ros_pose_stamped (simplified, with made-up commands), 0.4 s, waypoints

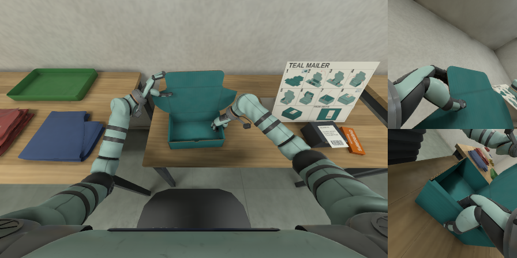R 469 -130 30, 1 -9 -100, -1 100 -9, 4, tips 12 28 105, 18 44 99, 3 46 99. L 541 94 249, 23 -93 -29, -53 13 -84, 45, tips 13 -11 105, 18 -69 105, 4 -68 105. Base. Head 0 52. Camera 118 0 595, 53 0 -84, 0 -100 0
right_pose: {position: {x: 0.4694, y: -0.1297, z: 0.0297}, orientation: {x: -0.004, y: 0.999, z: -0.046, w: 0.003}}
right_gripper: {position: 0.0038}
right_thumb: {thumb_x: 0.0122, thumb_y: 0.0282, thumb_z: 0.1045}
right_index: {index_x: 0.0183, index_y: 0.0437, index_z: 0.0992}
right_middle: {middle_x: 0.0030, middle_y: 0.0455, middle_z: 0.0993}
left_pose: {position: {x: 0.5409, y: 0.0937, z: 0.2492}, orientation: {x: 0.293, y: -0.747, z: 0.591, w: 0.080}}
left_gripper: {position: 0.0454}
left_thumb: {thumb_x: 0.0127, thumb_y: -0.0105, thumb_z: 0.1047}
left_index: {index_x: 0.0177, index_y: -0.0687, index_z: 0.1055}
left_middle: {middle_x: 0.0036, middle_y: -0.0684, middle_z: 0.1052}
base: {forward: 0.0000, left: 0.0000, turn_left: 0.000}
head: {pan: -0.001, tilt: 0.902}

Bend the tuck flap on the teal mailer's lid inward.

right_pose: {position: {x: 0.4691, y: -0.1301, z: 0.0217}, orientation: {x: -0.004, y: 0.999, z: -0.045, w: 0.000}}
right_gripper: {position: 0.0000}
right_thumb: {thumb_x: 0.0158, thumb_y: 0.0491, thumb_z: 0.0960}
right_index: {index_x: 0.0176, index_y: 0.0373, index_z: 0.0962}
right_middle: {middle_x: 0.0038, middle_y: 0.0391, middle_z: 0.0963}
left_pose: {position: {x: 0.5371, y: 0.0874, z: 0.2510}, orientation: {x: 0.198, y: -0.782, z: 0.591, w: -0.017}}
left_gripper: {position: 0.0453}
left_thumb: {thumb_x: 0.0128, thumb_y: -0.0103, thumb_z: 0.1047}
left_index: {index_x: 0.0177, index_y: -0.0684, index_z: 0.1051}
left_middle: {middle_x: 0.0035, middle_y: -0.0692, middle_z: 0.1053}
base: {forward: 0.0000, left: 0.0001, turn_left: 0.000}
